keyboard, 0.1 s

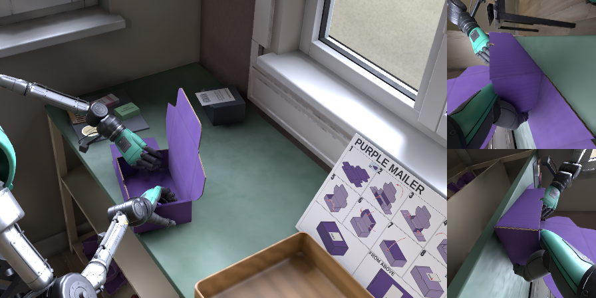R -91 1102 1091, 67 71 22, -32 0 95, 22, tips 15 28 125, 21 65 125, 4 66 125, -13 66 122, -27 68 109. L -153 1121 1317, 69 68 26, -36 1 93, 0, tips 13 -34 124, 21 -48 125, 4 -50 125, -13 -52 121, -28 -53 109. Base. Camera 1141, 3 62 78, 100 -5 0

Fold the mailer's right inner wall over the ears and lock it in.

R> f1 w1 x11 L> a1 r3 thumb -1 2 0 index 0 -2 1 middle 0 -1 0
